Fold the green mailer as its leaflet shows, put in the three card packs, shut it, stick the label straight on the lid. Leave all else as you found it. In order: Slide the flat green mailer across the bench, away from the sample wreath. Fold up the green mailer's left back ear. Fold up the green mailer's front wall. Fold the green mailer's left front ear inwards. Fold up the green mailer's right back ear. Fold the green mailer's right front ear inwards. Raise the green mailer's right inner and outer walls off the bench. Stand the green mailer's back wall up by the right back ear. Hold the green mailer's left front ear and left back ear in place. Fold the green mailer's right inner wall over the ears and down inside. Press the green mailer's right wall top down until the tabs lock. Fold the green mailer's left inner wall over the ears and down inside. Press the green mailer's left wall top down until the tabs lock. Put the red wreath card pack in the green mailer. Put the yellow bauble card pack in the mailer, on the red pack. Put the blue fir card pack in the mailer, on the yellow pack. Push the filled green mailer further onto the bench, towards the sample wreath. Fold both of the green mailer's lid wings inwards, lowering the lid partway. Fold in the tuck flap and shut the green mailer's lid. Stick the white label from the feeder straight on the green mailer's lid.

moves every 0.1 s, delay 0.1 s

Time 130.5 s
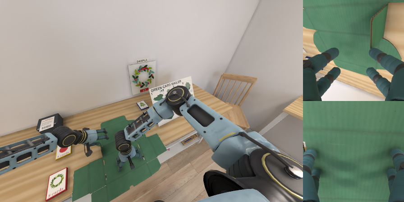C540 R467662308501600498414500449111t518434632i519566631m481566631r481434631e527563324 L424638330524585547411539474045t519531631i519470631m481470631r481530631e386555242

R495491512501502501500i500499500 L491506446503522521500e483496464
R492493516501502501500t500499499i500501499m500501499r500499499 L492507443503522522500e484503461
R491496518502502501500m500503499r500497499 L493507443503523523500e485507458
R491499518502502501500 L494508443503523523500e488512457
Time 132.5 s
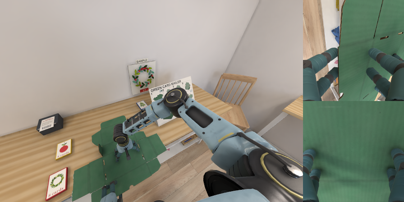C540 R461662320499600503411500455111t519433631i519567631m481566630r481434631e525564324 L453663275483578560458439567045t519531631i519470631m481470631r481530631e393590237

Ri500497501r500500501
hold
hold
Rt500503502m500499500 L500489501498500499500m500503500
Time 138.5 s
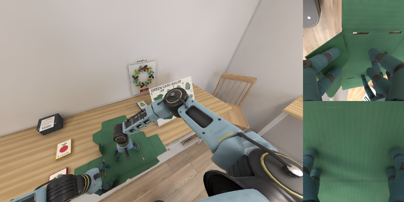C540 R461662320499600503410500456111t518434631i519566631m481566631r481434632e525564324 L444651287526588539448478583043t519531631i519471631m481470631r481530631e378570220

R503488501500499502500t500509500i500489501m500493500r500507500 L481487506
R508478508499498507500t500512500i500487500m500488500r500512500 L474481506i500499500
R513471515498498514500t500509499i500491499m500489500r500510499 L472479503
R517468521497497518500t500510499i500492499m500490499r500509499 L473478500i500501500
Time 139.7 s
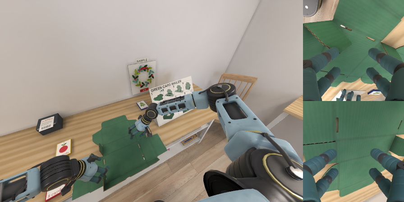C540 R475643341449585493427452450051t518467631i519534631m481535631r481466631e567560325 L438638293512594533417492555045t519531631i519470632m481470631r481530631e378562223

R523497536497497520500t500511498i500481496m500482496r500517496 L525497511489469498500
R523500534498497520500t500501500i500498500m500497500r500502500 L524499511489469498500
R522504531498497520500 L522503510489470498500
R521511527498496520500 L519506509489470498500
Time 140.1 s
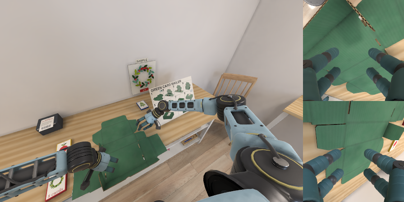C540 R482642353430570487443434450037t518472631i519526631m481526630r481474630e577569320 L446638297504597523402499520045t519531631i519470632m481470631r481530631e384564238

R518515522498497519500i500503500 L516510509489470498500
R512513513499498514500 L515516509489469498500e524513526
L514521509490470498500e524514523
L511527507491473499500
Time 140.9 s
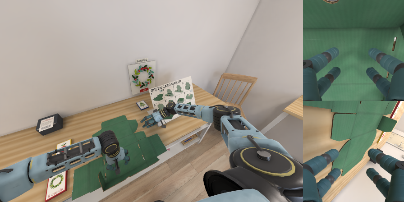C540 R488646361417554483460423450044t518469631i519530631m481530631r481470631e576581317 L455654302500600500409500458045t519531631i519470632m481470631r481530631e400575254

hold
hold
hold
hold
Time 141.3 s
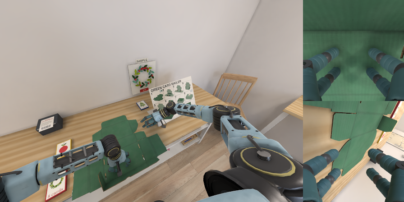C540 R488646361417554483460423450044t518469631i519530631m481530631r481470631e576581317 L455660302500600500409500458045t519531631i519470632m481470631r481530631e402579254

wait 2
R499499497
R498499497
L500499498
hold
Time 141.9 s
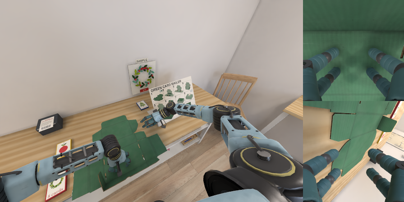C540 R488646361417554483460423450044t518469631i519530631m481530631r481470631e576581317 L455660302500600500409500458045t519531631i519470632m481470631r481530631e402579253

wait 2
L501501498
L502503498
L502506498
L501507498
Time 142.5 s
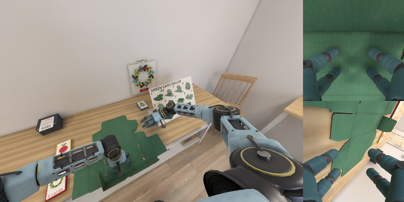C540 R488646361417554483460423450044t518469631i519530631m481530631r481470631e576581317 L456660302500600500409500458045t519531631i519470632m481470631r481530631e402579254

L501505497504500502500
L500504497507500504500i500499500
R498506499500503500500e499509497 L500504496510500506500
R497514499500505500500e499515494 L500504496511500506500
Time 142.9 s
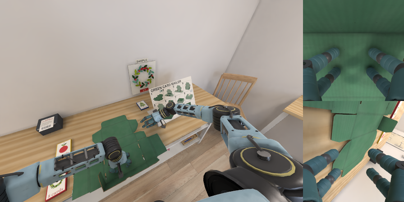C540 R488646361417554483460423450044t518469631i519530631m481530631r481470631e576581317 L456661302498600504409500458044t519531631i519470631m481470631r481530631e402580254

R496520498500507500500e499518492 L500504496511500506500m500499500
R494519498500507500500e498517492 L500504496511500506500
R487513495500506500500 Lt500500501i500498500
R480506491
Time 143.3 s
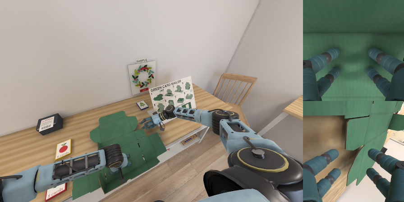C540 R486652361416553489457423453044t518469631i519530631m481530631r481470631e575586315 L456661301491598518409499458044t519531631i519470631m481470631r481530631e401580253

R474502488 Li500498501m500499500
R474500487 Lt500500501
R481500491 L498505500494500497500
R491499495 L497505502488500494500e502497503
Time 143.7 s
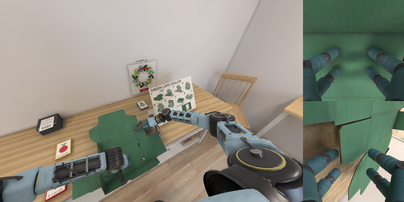C540 R478653358416553491456423455044t518469631i519530631m481530631r481470631e573588315 L456661301489597520409499458045t518530631i519470631m481470631r481530631e401580253

L497505503484500491500
R499498499500499499500 L497506503484500491500
R494491497502499495500 L498507501489500494500m500499501
R488484494504498490500 L498508500
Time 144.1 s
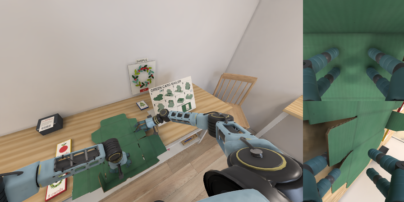C540 R476653357416554491456423455045t518469631i519530631m481530631r481470631e572589315 L456661302498600503409500458044t518530631i519469631m481469631r481530631e402579254

R482480491506499486500
R478481490507499484500t500502500
R474486489507501484500e479466520 Lt501501500r500500501
R471491488507503484500t500503500
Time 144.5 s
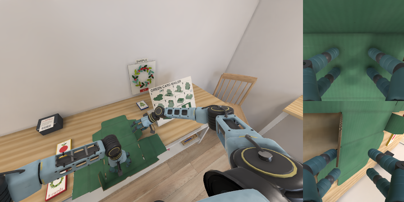C540 R471648354425566494446433449046t519468631i519530631m481530631r481469631e570580320 L456661302500600499409500458044t518530631i519470631m481470631r481531631e402579255

R469497487507504485500
R469502487507505485500 Li500498500
R471508488506506486500t500503499 Lm500498501
R474513489506506488500e458490505
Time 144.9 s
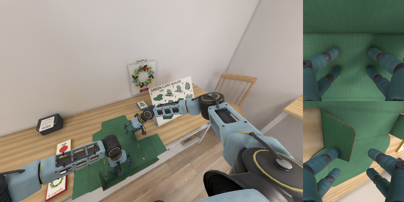C540 R461647350439579502432449446045t519469631i519530631m481530631r481469631e559569326 L456661303500600499409500458045t519531631i519470631m481470631r481531631e402579255

R478518490e465498501
R482519491t500501500
R489514494500501499500 Lm500498501
R495508497
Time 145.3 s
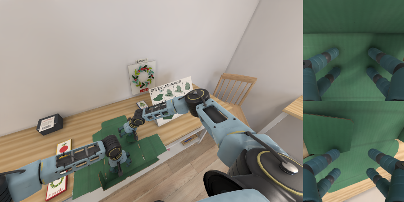C540 R453653347448585510425460448043t519471631i519530631m481530631r481469631e546568327 L456661303500600500409500458045t519530631i519469631m481470631r481531631e403579255

Rt500499500 Lt500501500
hold
Rt500498501
hold
Lr500500501
R504495503t500498500
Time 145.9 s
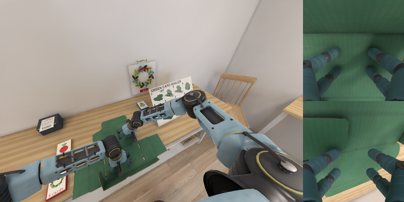C540 R452655346448585510425460448043t518471631i519530631m481530631r481469631e544569327 L456661303500600500409500458045t519530631i519469631m481470631r481531631e402579255

R510484507
R516473509t500498500 Lm500498501
R518467508
R518465507
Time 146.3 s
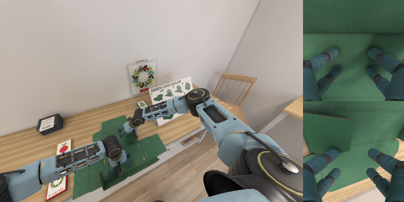C540 R455650348448585510424460448045t518469631i519530631m481530631r481469631e549566328 L456661302500600500409500458045t519530631i519469631m481470631r481530631e403579255

R517465505 Li500499501
R525475498503495499500t500501500 L499504500m500497501
R538491486508487498500e536488495 L498498501t499501500
R550506475512480497500e546492490 L496494504500499500500
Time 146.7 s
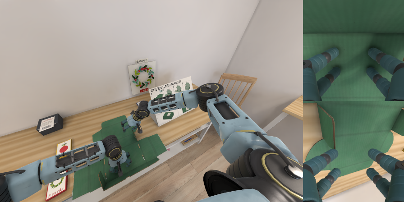C540 R462638350448585510425461447045t518469631i519530631m481530631r481469631e558561327 L456661302500600500409500458045t519531631i519469631m481470631r481530631e403579255

R556514469514476497500e549496486 L495492509t500499500
R558515467514475496500 L494492512502500501500i500501499m500501499
R558516467514475496500 L493496514502500501500m500502499r500500499
R557517468515475496500e548508473 L491499515502500501500
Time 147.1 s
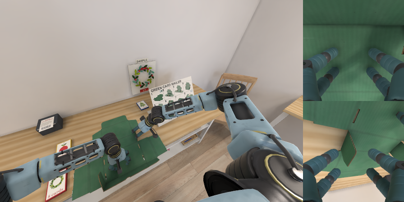C540 R481641340448585510441474424044t518469631i519530631m481530631r481469631e576558322 L455659305500600500409500458046t518531631i519468632m481467632r481531632e403578255

R555518467515474496500e548511468 L492503514
R552520465515474496500e544510466 L494508511502500501500
R548521463514475496500e537509466 L497514506
R544523460514475496500e532506467 L498514502502499501500
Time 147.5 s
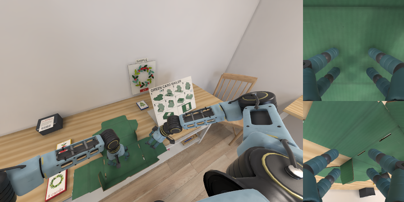C540 R501647329449585510467492406044t518469631i519530631m481530631r481469631e593561311 L452660310499600502409500458045t519530631i519469631m481469631r481530631e404578256

R542524459514475496500 L498510500
R538523458515475496500
R532521458515475496500 L498510500501500500500i500500501
R523518457515476496500
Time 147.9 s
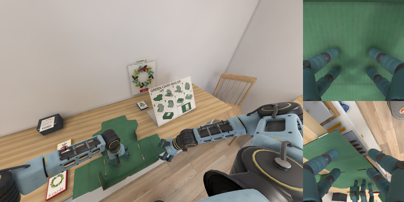C540 R516656316450586511498511401044t518469631i519530631m481530631r481469631e603563301 L451661312498600502410499457045t519531630i519470630m481469631r481530631e404579258

R512515455514478497500 Li500500502
R496513459516484499500
R478512466518495503500e482531516 Lt500499501
R467509475517503507500e476541519 Li500499502
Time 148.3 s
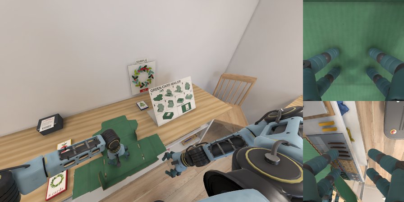C540 R521662300450585513524529407044t518469631i519530631m481530631r481469631e605564297 L451661312499600502409500458045t519531630i519470630m481469631r481531631e404579258

R472504485511506507500e482534511
R484500494
R495499499502501501500 L498510499t499499501
hold
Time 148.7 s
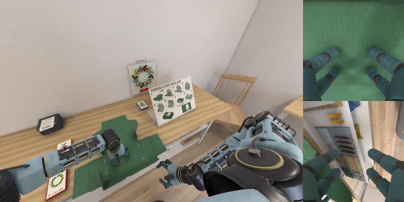C540 R513664293446579528519544412044t518469631i519530631m481530631r481469631e599575302 L451661312499600502409500458045t519531631i519470631m481469631r481531631e404579258

R499500501
hold
hold
R499501502 Lt500499501i500498502
R498501502
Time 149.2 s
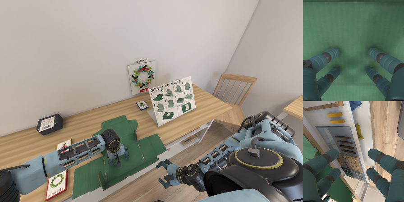C540 R513664294445579529519545413044t518469631i519530631m481530631r481469631e599575302 L451661312499600502410500457045t518531631i519470631m481469631r481531631e404579258

R498501502
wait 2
Li500498501
hold
R497496505499500499500
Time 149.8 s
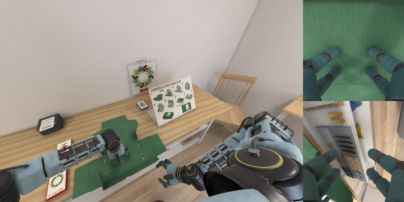C540 R512664294445579529519545413044t518469631i519530631m481530631r481469631e599575302 L451661312499600502409500458044t519531631i519470631m481469631r481531631e404579258

R494490512497499497500
R491484519496498496500
R488482523495497495500
R486484524495497495500
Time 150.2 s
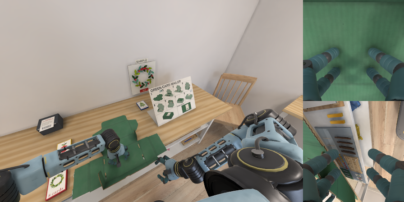C540 R511661298448582525522541411044t518469631i519530631m481530631r481470631e599573303 L451661312499600502409500458045t519531631i519470631m481469631r481531631e404579258

R484487525495497495500
R482490523495498495500
R480491522495498495500 Lt499499500i500497501
R477492518495497495500
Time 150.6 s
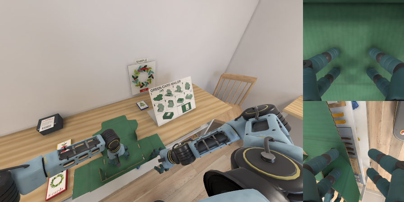C540 R506656307452586518527534410044t518469631i519530631m481530631r481471631e597570306 L451661312499600502409500458045t519531631i519470631m481469631r481531631e404579258

R474493512495497495500r500497500
R472494504495497495500e471500523
R471494497495498495500r500496500
R475495493496498495500t500512500i500488500m500488500r500511500
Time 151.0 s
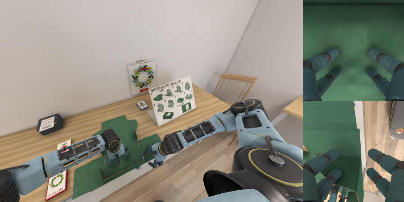C540 R497654310457590511532527409044t518469631i519530631m481530631r481471631e589570313 L451661312499600502410500457045t518531631i519470631m481469631r481531631e404579257

R482497492497499495500
R487499492499499495500t500513500i500488500m500487500r500512500
R490500493500499495500t500502499i500496499m500495499r500504499
R491500494500499495500t500508496i500487494m500483493r500515494
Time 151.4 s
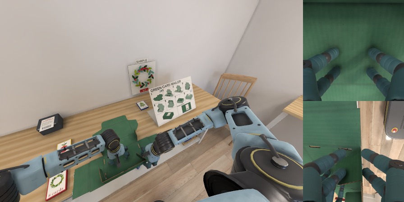C540 R491653307462592508535522409020t518483631i519519631m481521632r481480631e580570319 L451661312499600502410500457045t518530631i519470631m481469631r481531631e404579257

R491499494500499495500t500515492i500475487m500471485r500527486
R490499494500499495500t500520489i500469481m500465479r500533480
R490498494500499495500t500514492i500479486m500472482r500525484
R489498493499499496500t500513494i500483491m500474485r500523487 Lt500499501
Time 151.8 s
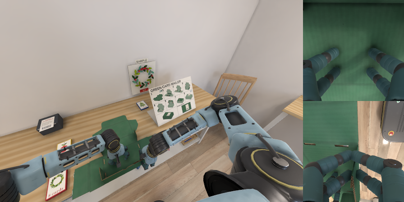C540 R489653305469595507538519409000t518493626i519503623m481509627r481492626e573571322 L451661312499600502410500457045t518531631i519470631m481469631r481531631e404579257

R487498493499500496500t500506499i500492497m500482492r500515494
R488498493500500496500t500500501i500501501m500491497r500506498 Li500494502
Rt500494503i500509504m500500501r500497502 Lt501498500i500496501m500501500r500499500
R494499497t500492504i500512505m500503502r500495503 Lt501493499i500504500m500508499r500492499
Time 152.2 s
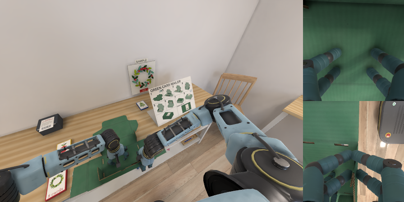C540 R486652303474596507539517409000t518491627i519505625m481510628r481491627e567572323 L451661312498600502409499458045t518535632i519473631m481469631r481530631e404579257

Rt500494502r500496502 Lt501488498i500512497m500515497r500484497
Rt500503499i500502501m500492497r500506498 Lt500484497i500517496m500519495r500480495
Rt500511495i500492496m500482491r500516492 Lt500486498i500513497m500511497r500489497
Rt500512495i500489495m500479490r500518491 Lt500490499i500503500m500501500r500501500
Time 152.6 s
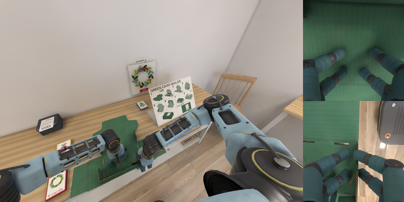C540 R486652303475596507539517410002t518488629i519507626m481513630r481489629e566572324 L450662312497600501409498458031t519531630i519483628m481485628r481515628e404579257

Rt500507497i500492496m500484492r500513493 Lt500501502i500484504m500483504r500517504
R496499499t500491505i500507505m500499502r500499502
Rt500466509i500533510m500531508r500467508 Li500482503
Rt500449506i500555507m500549504r500450504 Lt500499502i500482503m500489502
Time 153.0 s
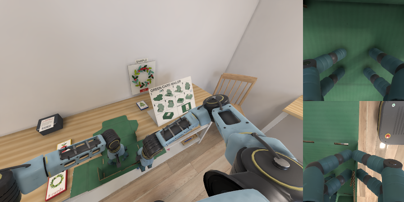C540 R486652303475596507539517409001t518488630i519506626m481512630r481490629e566572324 L451661312497600502409498458035t519532630i519480629m481476630r481527631e405579257

Rt500454499i500562501m500554497r500449499 Li500482503m500490502
Rt500472495i500541495m500534495 Li500483502m500491501
Ri500518496m500515496 Li500484502m500492501r500501500
Ri500504498 L501500500500500500500
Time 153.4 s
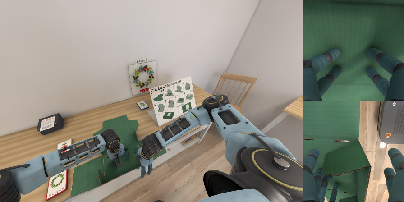C540 R486652303474596507539517409111t518436632i519566631m481564632r481438632e567572324 L451661312498600502409499458042t519530631i519471630m481469631r481530631e405579258

Ri500499500 Li500487502m500496500
Rr500499500 Lm500498500
L500501499i500493501m500503500
Lt499501500i500495501m500505500
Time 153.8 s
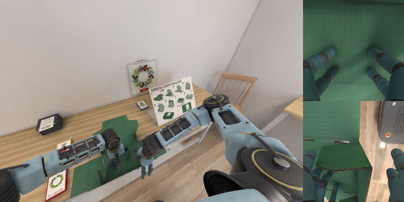C540 R486652302474596507539517409111t518434631i519567631m481566631r481434631e567572323 L451661311498600501409499458051t519530632i519463632m481464632r481530631e405579257

Li500498500
L501502499i500499500
R500500499 L501507498501499501500t500500499i500501500
R501500498 L501512498502499500500i500502500
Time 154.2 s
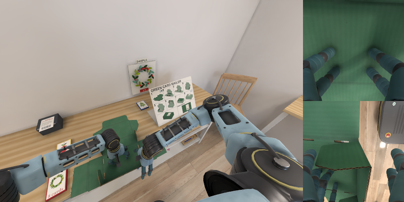C540 R486652302474596507539517409111t518434631i519567631m481566631r481434631e567572323 L451661312498600502409499458052t518531632i519463632m481469632r481530631e405579257

R501499498 L501513497i500502500
R500498500 Li500503501
R500489504 L500513498t501497500i500504501
R502477506 Li500505500
